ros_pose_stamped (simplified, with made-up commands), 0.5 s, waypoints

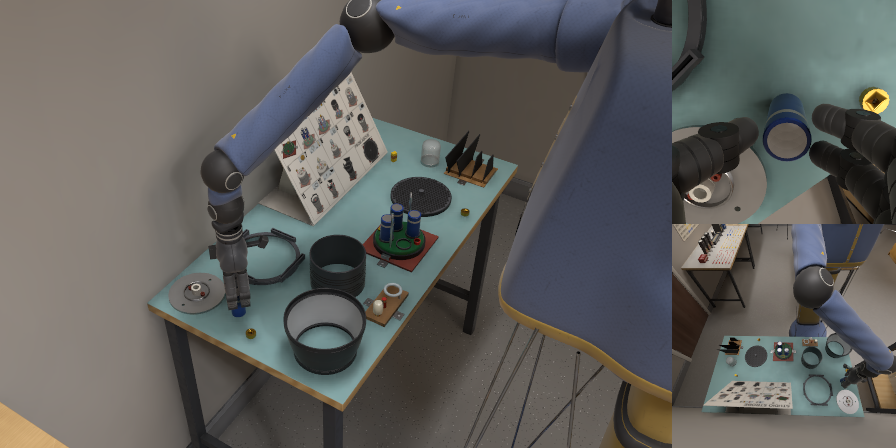R 794 84 829, 0 0 -100, -71 71 0, 39, tips 0 -31 176, 15 30 178, -15 31 178. Base. Camera -36 996 2070, 40 -65 -65, -85 -52 0
pose: {position: {x: 0.7942, y: 0.0835, z: 0.8293}, orientation: {x: -0.381, y: 0.924, z: -0.002, w: 0.002}}
gripper: {position: 0.0387}
thumb: {thumb_x: 0.0000, thumb_y: -0.0308, thumb_z: 0.1764}
index: {index_x: 0.0152, index_y: 0.0299, index_z: 0.1779}
middle: {middle_x: -0.0152, middle_y: 0.0310, middle_z: 0.1777}
base: {forward: 0.0000, left: 0.0000, turn_left: 0.000}

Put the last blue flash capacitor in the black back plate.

pose: {position: {x: 0.7943, y: 0.0836, z: 0.8292}, orientation: {x: -0.381, y: 0.924, z: -0.002, w: 0.002}}
gripper: {position: 0.0228}
thumb: {thumb_x: 0.0000, thumb_y: -0.0248, thumb_z: 0.1764}
index: {index_x: 0.0152, index_y: 0.0227, index_z: 0.1780}
middle: {middle_x: -0.0152, middle_y: 0.0224, middle_z: 0.1776}
